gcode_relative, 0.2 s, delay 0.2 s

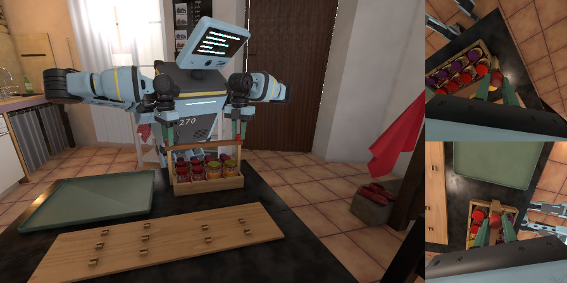R 358 -252 932, -1 0 -100, -100 -9 1, 25. L 458 9 933, 2 0 -100, 90 45 1, 25. Base. Camera 1021 -483 1172, -79 51 -33, 55 84 -1

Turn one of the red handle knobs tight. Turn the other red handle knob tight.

T1 G91 G1 X-0.5 Y0.3 Z0.4 A0.0 B0.0 C0.0 S40.3
T2 G91 G1 X0.0 Y0.0 Z0.0 A0.0 B0.0 C0.0 S40.4
